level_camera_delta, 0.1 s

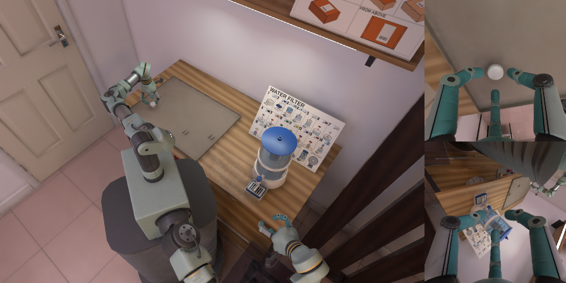R 192 969 335, -28 64 71, -23 -76 60, 40, tips 0 -28 147, 24 14 147, -24 14 147. L -390 1209 1196, 0 100 0, 91 0 -42, 48, tips 0 32 146, 28 -16 147, -28 -16 146. Base. Camera 1268, -1 81 59, 100 2 0

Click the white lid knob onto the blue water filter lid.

R500500500500500500501t500499501i500500500m499500500 L500522501500500500500t500500500i500500500m500499500 B500500500
